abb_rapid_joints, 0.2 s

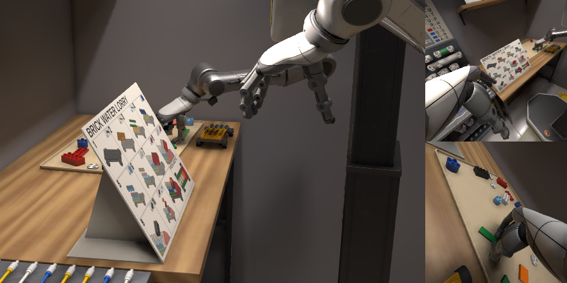R joints -4 36 -30 108 21 -47 -2, 496 -280 8, 9 -12 -99, 81 59 0, 1, tips 18 38 122, 19 64 123, 7 47 76, -11 44 67. L joints -56 20 83 136 117 -103 -27, 30 500 345, -7 -33 -94, -98 19 0, 104, tips 9 10 133, 25 -112 135, 6 -113 135, -11 -113 131. Torso joints 873. Base. Camera -87 1430 578, 24 -92 -30, -97 -26 2
T_ROB_R: MoveAbsJ [-3.5,35.9,-30.3,107.6,21.4,-47.2,-2.4], vmax, fine, tool0;
T_ROB_R: g_MoveTo 1.4;
T_ROB_R: Set_thumb [17.6,38.0,122.2];
T_ROB_R: Set_index [18.9,64.3,123.0];
T_ROB_R: Set_middle [7.1,46.8,75.7];
T_ROB_R: Set_ring [-10.7,43.7,67.3];
T_ROB_L: MoveAbsJ [-56.5,19.6,83.3,135.6,117.2,-103.4,-26.9], vmax, fine, tool0;
T_ROB_L: g_MoveTo 103.7;
T_ROB_L: Set_thumb [8.8,9.9,133.1];
T_ROB_L: Set_index [24.9,-112.5,134.8];
T_ROB_L: Set_middle [6.5,-112.6,135.3];
T_ROB_L: Set_ring [-11.4,-113.2,131.3];
Set_torso [873.4];
Set_base [0.0,0.0,0.0];

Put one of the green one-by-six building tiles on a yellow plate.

T_ROB_R: MoveAbsJ [-3.5,35.8,-30.3,107.4,21.4,-47.1,-2.4], vmax, fine, tool0;
T_ROB_R: g_MoveTo 0.4;
T_ROB_R: Set_thumb [17.6,42.7,121.2];
T_ROB_R: Set_index [19.5,60.4,121.7];
T_ROB_R: Set_middle [7.1,46.8,73.3];
T_ROB_R: Set_ring [-10.8,43.7,65.8];
Set_base [0.1,0.0,0.0];
